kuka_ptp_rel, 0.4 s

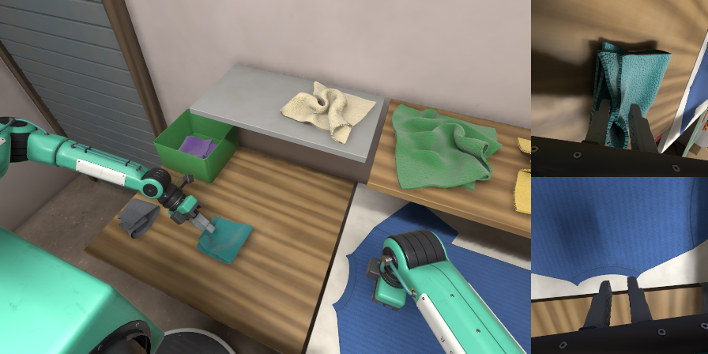R joints 86 90 -98 124 -100 76 -55, 424 -461 168, 9 -1 -100, -100 -1 -9, 20. L joints 67 42 -103 111 85 -29 59, 458 25 44, -1 -70 -71, -1 -71 70, 23. Torso joints 689. Base. Camera 119 -328 808, 60 27 -75, 41 -91 -1

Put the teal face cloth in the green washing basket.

L: PTP_REL {A1 -0.05, A2 1.49, A3 -0.16, A4 1.80, A5 -1.08, A6 0.01, A7 0.76}
